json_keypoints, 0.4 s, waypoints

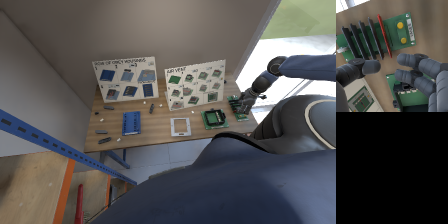R 354 -712 945, 8 -6 -99, -76 64 -10, 24, tips 0 -30 159, 15 17 161, -15 16 160. Camera 113 -43 1720, 47 -24 -85, -47 -88 -1
{"arm": {"points": [343.7, -704.4, 1064.8, 370.4, -726.2, 947.7, 336.7, -697.8, 943.1], "thumb": [0.0, -30.4, 158.5], "index": [15.2, 17.2, 160.5], "middle": [-15.2, 15.5, 160.4]}}

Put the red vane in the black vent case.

{"arm": {"points": [333.0, -737.5, 1060.0, 362.1, -750.2, 943.1, 333.2, -736.8, 938.9], "thumb": [0.0, -24.3, 157.9], "index": [15.2, 12.6, 159.5], "middle": [-15.2, 13.0, 159.3]}}
